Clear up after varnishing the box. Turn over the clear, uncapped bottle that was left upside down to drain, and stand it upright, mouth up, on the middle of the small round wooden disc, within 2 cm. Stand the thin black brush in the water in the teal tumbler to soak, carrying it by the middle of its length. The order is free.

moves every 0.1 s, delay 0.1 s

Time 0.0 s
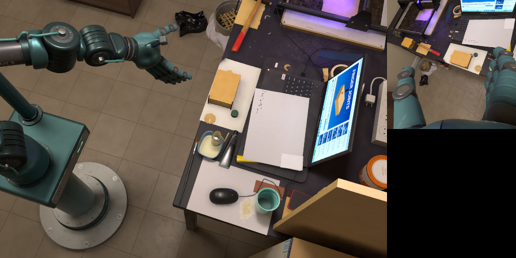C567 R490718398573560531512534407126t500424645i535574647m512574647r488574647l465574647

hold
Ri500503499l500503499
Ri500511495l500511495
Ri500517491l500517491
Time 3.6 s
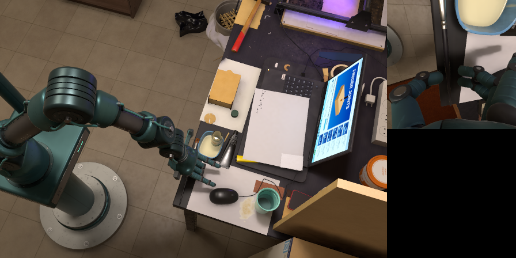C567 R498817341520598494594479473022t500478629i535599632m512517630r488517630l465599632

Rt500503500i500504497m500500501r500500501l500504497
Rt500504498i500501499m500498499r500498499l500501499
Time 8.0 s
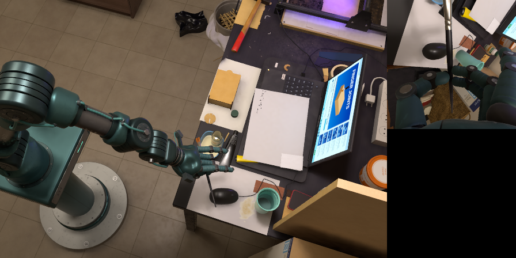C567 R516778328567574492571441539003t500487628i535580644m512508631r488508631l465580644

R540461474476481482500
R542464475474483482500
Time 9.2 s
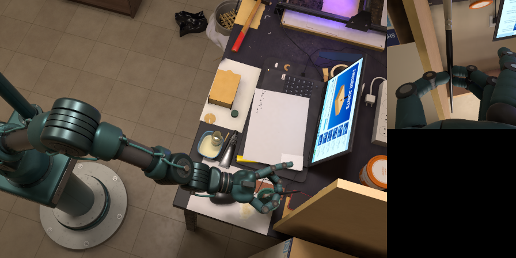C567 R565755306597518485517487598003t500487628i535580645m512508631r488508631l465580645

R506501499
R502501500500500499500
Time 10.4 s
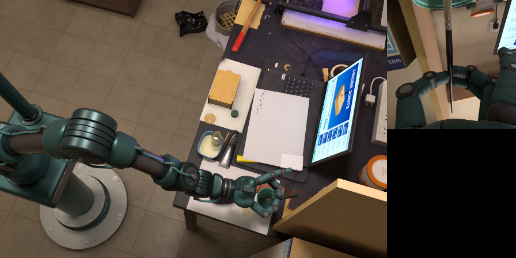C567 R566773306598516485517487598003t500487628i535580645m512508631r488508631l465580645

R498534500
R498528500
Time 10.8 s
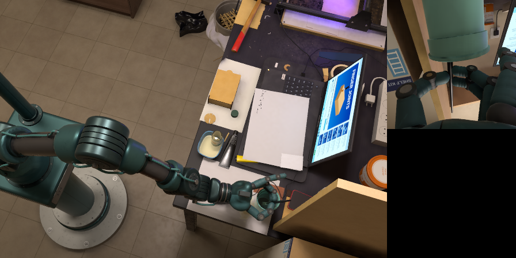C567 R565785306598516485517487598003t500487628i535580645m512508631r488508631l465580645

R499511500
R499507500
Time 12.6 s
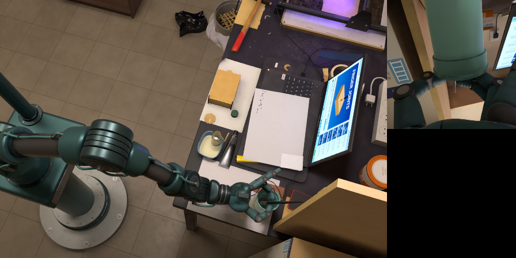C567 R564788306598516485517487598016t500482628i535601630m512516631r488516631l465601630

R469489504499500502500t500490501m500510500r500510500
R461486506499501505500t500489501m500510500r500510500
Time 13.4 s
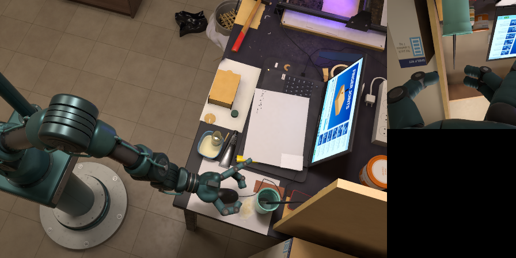C567 R538775310595526481522493597039t500470628i535602630m512528631r488528631l465602630

hold
hold
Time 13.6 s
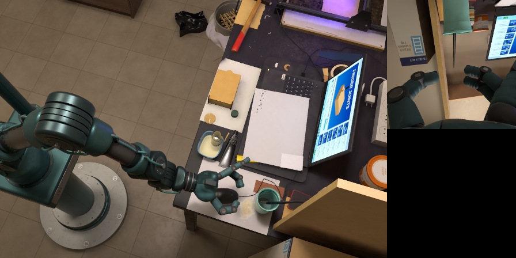C567 R538775310595526481521493597040t500470628i535602630m512528631r488528631l465602630

R500500500
Rt500496505m500505504r500505504
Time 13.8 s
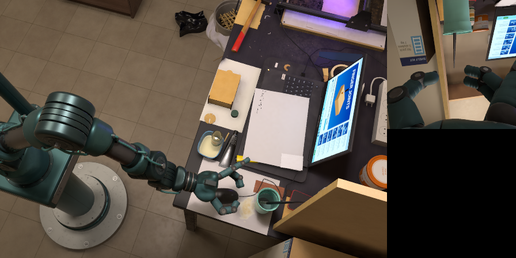C567 R538775310595526481522493597040t500470629i535602630m512528631r488528631l465602630

Rt500485514m500518513r500518513
Rt500470517m500535516r500535516
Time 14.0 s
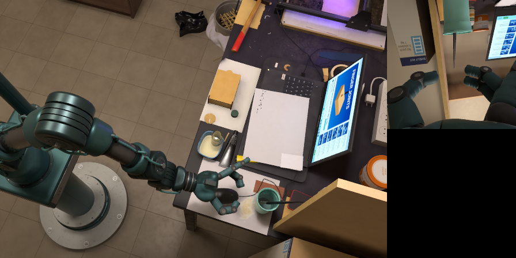C567 R538775310595526481522493597048t500466633i535602630m512533636r488533636l465602630

Rt500459512m500539511r500539511
Rm500526505r500525505
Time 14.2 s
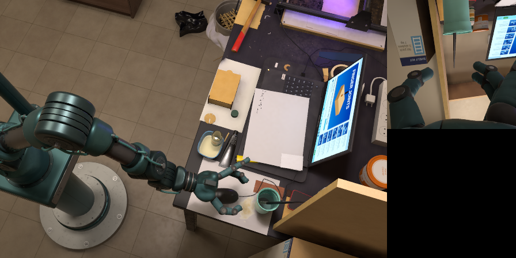C567 R538775310595526481522493597094t500447645i535602630m512559647r488559647l465602630

Rm500513500r500514500
Rt500489498m500506499r500506499
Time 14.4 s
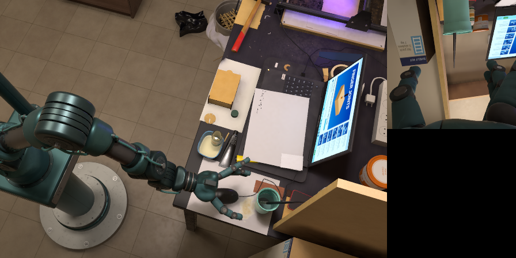C567 R538775310595526481522493597124t500429645i535602630m512571647r488570647l465602630

hold
R500500501501500500500t500500499m500500499r500500499
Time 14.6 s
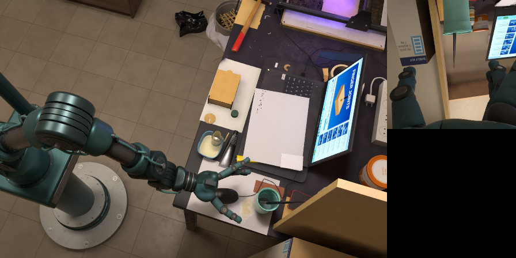C567 R538775310595526481522493597126t500425644i535602630m512573647r488573647l465602630

R497502505507501499500t500505500m500495500r500495500
R494504511514503497500t500508500m500491500r500492500
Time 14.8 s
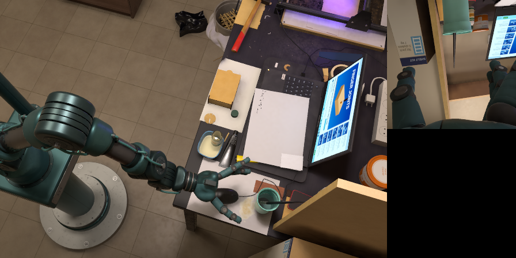C567 R537776311595526481522490597126t500427645i535602630m512571647r488572647l465602630

R490507518523505494500t500510500m500490500r500490500
R487509523531507492500t500511500m500489500r500489500
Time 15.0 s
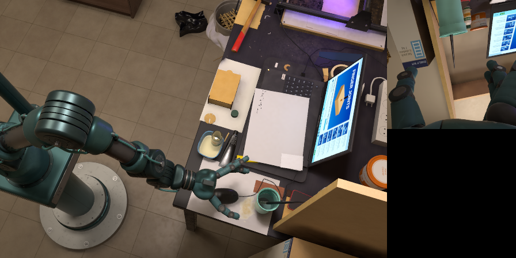C567 R536777314595525482524476594115t500432645i535602630m512565647r488565647l465602630

R484511526538507491500t500509500m500489500r500489500
R483511529540507490500t500507500m500489500r500489500
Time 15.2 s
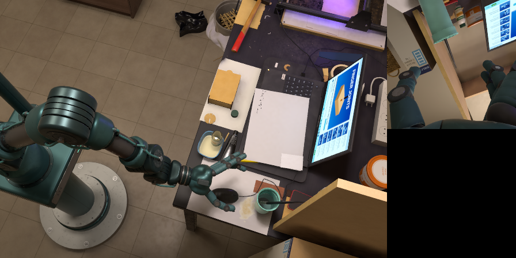C567 R532779319596523483526451583103t500438645i535602630m512558647r488559647l465602630

R483511529541506490500t500506500m500488500r500489500
R483510530542505491500t500506499m500488500r500489500
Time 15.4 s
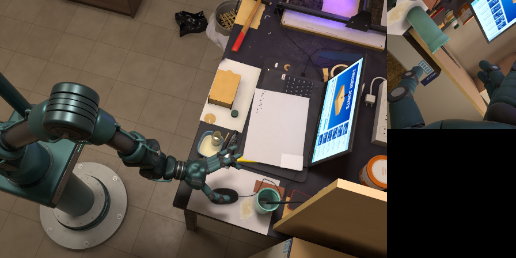C567 R529781325597521485525428565094t500440645i535602630m512552647r488553647l465602630

R482510528542504492500t500507499m500488500r500488500
R482510529542502492500t500508499m500488500r500488500
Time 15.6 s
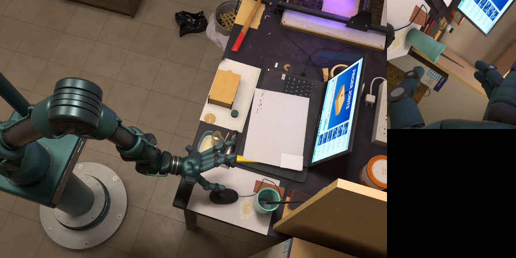C567 R526783331598519488522412541084t500443645i535602630m512545647r488546647l465602630

R483511529542501493500t500509500m500488500r500488500
R482511530544500494500t500510500m500495500r500495500
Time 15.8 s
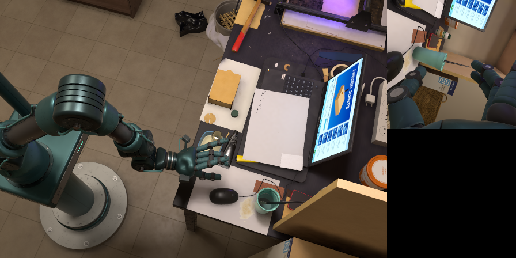C567 R522785337598516493517402514073t500447645i535602630m512538647r488539647l465602630

R483511528541500496500t500511500m500495500r500495500
R488510518529500498500t500511500r500496500
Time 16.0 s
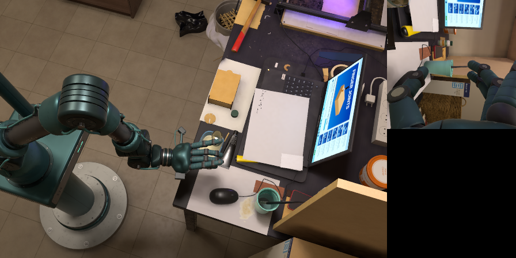C567 R519787342599514497514402485066t500452645i535602630m512535647r488537647l465602630

R494505510516500499500t500511500
R497501508508499499500t500510500
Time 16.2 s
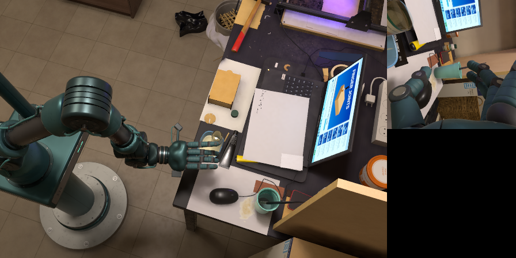C567 R517788344599514498513405472059t500457645i535602630m512534647r488534647l465602630

R498499508506498499500t500502500m500497500r500497500
R498501506507498500500m500499500r500499500
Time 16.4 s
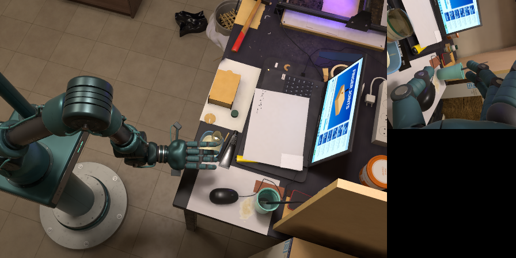C567 R517788346599513499512406468054t500461645i535602630m512533647r488533647l465602630

R498502505507498500500t500502500
R497502504507498500500m500499500r500499500
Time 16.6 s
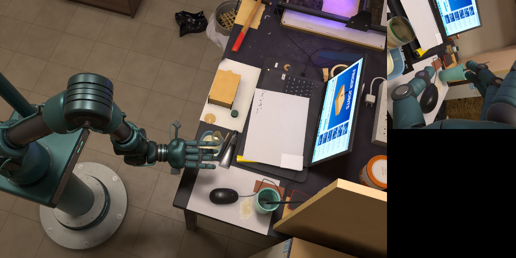C567 R516789347599513500512408464054t500460645i535602630m512532647r488532647l465602630

R497502503507498500500t500506499i500499501m500497499r500497499l500499501
R498501502507499500500t500502500i500501499m500501500r500501500l500501499
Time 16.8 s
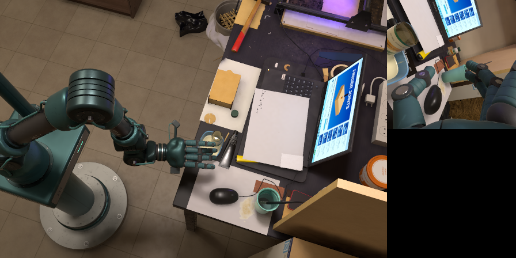C567 R515789348599513502512409460051t500462645i535602630m512532647r488532647l465602630

R498501503507499500500t500503500
R498501502507499500500t500501500i500501499l500501499
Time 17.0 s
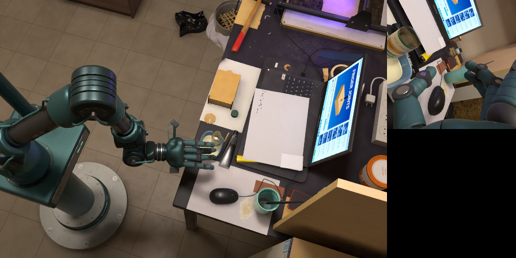C567 R515789349599513503513411455050t500464645i535602630m512532647r488532647l465602630

R498502504507499500500
R499502504507500500500
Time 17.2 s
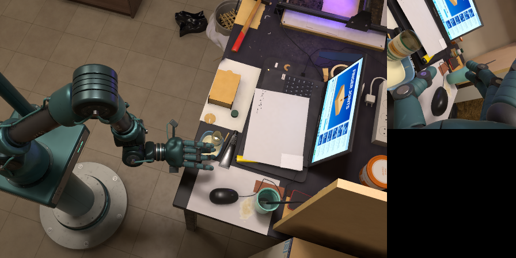C567 R514790350599512505513414451051t500464645i535602630m512533647r488533647l465601630

R497503506512500500500
R492507514523498500500
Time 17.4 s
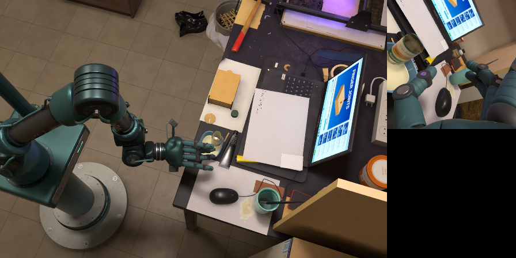C567 R514790351599512505513417445051t500464645i535601630m512533647r488533647l465601630

R488511522532496501500
R488514524537495502500
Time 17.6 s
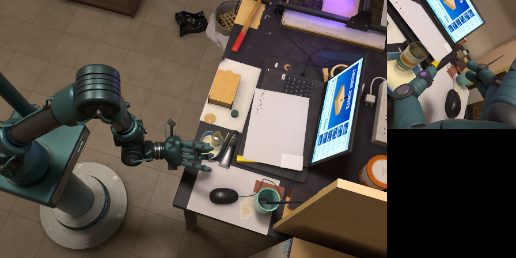C567 R512792355599511510515430430051t500464645i535601630m512533647r488533647l465601630

R490516524539495503500
R493517520535495504500
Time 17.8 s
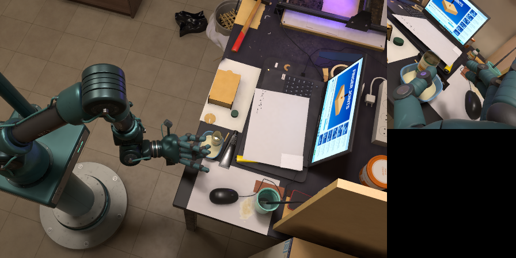C567 R510795360598509516518452414051t500464645i535601630m512533647r488533647l465601630

R497516515529496504500
R500514510521497503500
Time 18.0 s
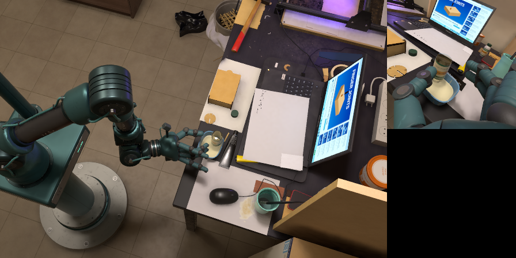C567 R509798363598508521522471407051t500464645i535601630m512533647r488533647l465601630

R502511506514499502500
R502507502508499501500
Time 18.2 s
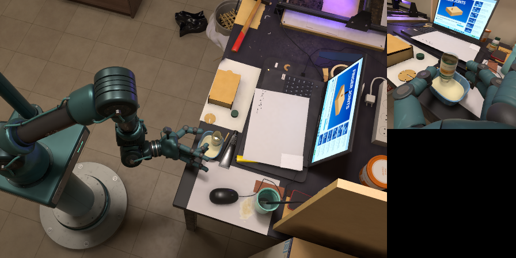C567 R509801365597507522523482405051t500464645i535601630m512533647r488533647l465601630

hold
hold
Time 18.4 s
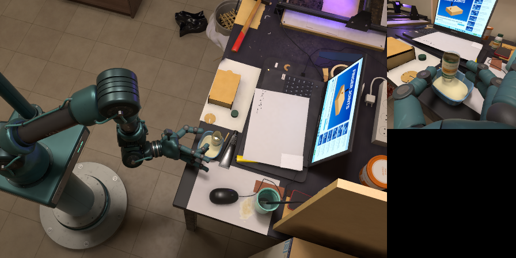C567 R510802365597507523524485404051t500464645i535601630m512533647r488533647l465601630

R500499500
hold
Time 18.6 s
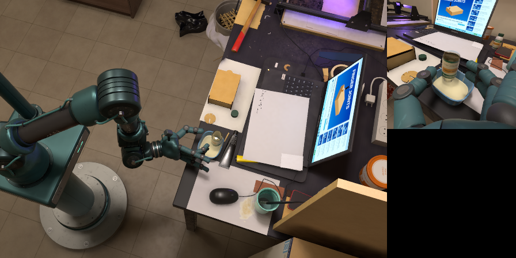C567 R510802365597506523524485404051t500464645i535601630m512533647r488533647l465601630

hold
R505504502
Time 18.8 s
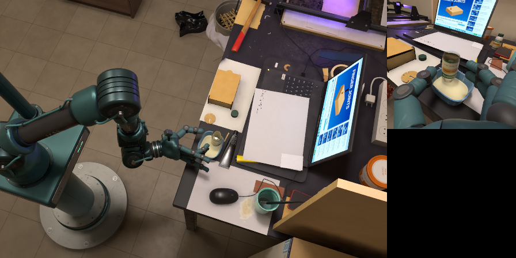C567 R510801365597506523524485404051t500464645i535601630m512533647r488533647l465601630

R511508503499500500500
R517511504
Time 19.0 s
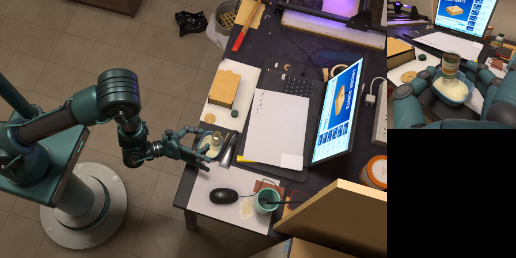C567 R512803365597506523524484404051t500464645i535601630m512533647r488533647l465601630

R519512504499499500500
R519511505
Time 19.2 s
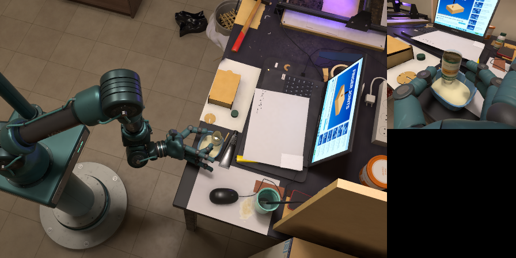C567 R515805366597507524525484404051t500464645i535601630m512533647r488533647l465601630

R516509504
R513505503
